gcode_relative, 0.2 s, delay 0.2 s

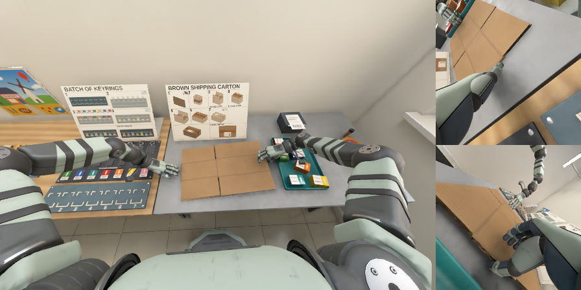R 482 -265 24, -2 38 -93, -5 93 38, 43, tips 12 8 105, 18 64 106, 3 64 105, -10 65 102. L 443 256 13, -4 24 -97, -12 96 24, 23, tips 46 -87 62, 22 -119 84, 3 -127 87, -15 -121 82. Base. Head -4 54. Camera 126 -5 668, 59 -4 -81, -7 -100 0

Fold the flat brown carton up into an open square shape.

T1 G91 G1 X0.0 Y0.0 Z0.0 A0.0 B0.0 C0.0 S38.1
T1 M100 (thumb) 0.5 3.9 -0.1
T2 G91 G1 X0.0 Y0.0 Z0.0 A0.0 B0.0 C0.0 S23.1
